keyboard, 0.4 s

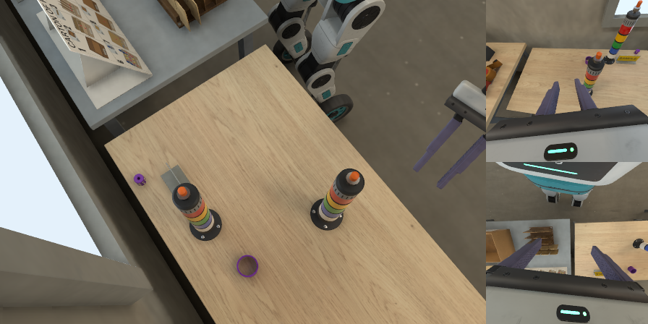R -18 649 840, 0 100 0, 41 0 -91, 128. L 325 756 233, -47 71 -53, -75 0 66, 40. Base. Camera 1132, -4 94 33, 100 4 0

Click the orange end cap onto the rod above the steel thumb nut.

L> d1
